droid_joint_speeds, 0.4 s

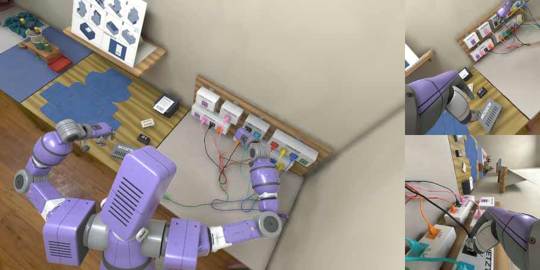R joints 109 77 -74 89 97 -36 -75, 631 -426 234, 70 -34 -62, 43 90 0, 0, tips 18 39 123, 18 55 125, 6 45 64, -10 43 56. L joints 84 59 -22 122 82 -94 15, 457 221 265, 0 -1 -100, -82 57 -1, 15, tips 15 -25 124, 15 -68 125, 6 -43 75, -10 -40 67. Torso joints 387. Base. Camera -22 -173 1251, 51 -3 -86, 11 -99 10

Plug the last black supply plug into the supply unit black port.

[0.00, 0.05, -0.01, 0.12, -0.08, 0.02, 0.11, 0.99, -0.001, -0.017, 0.006, -0.002, 0.017, 0.008, 0.000, 0.001, 0.002, 0.000, -0.002, 0.004, -0.01, 0.01, 0.01, 0.01, 0.01, 0.01, 0.00, 0.84, 0.000, 0.000, 0.000, 0.000, 0.000, 0.000, 0.000, 0.000, 0.000, 0.000, 0.000, 0.000, 0.000, 0.000, 0.000, 0.000]
